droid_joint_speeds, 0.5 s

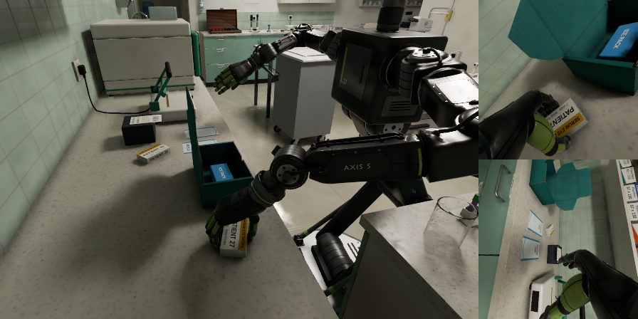R joints 118 83 -126 131 36 -36 8, 480 -305 147, 64 -32 -70, 55 82 13, 96, tips 15 -12 123, 21 106 124, 4 106 125, -13 107 122, -28 104 102. L joints 78 73 -93 94 78 -39 12, 517 391 15, 0 0 -100, -97 25 0, 49, tips 16 -15 124, 21 -80 126, 4 -79 125, -13 -78 122, -28 -77 109. Torso joints 453. Base. Camera 556 831 464, -10 -86 -50, -99 11 0

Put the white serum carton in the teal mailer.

[0.00, 0.01, 0.00, 0.00, 0.00, 0.00, 0.00, 0.00, 0.000, 0.000, 0.000, 0.000, 0.000, 0.000, 0.000, 0.000, 0.000, 0.000, 0.000, 0.000, 0.000, 0.000, 0.000, 0.22, 0.04, -0.05, 0.13, -0.04, -0.18, 0.18, 0.64, 0.000, 0.000, 0.000, -0.002, -0.003, 0.000, 0.000, 0.000, 0.000, 0.000, 0.000, 0.000, 0.000, 0.002, 0.000, 0.000, 0.000, 0.000, 0.000]
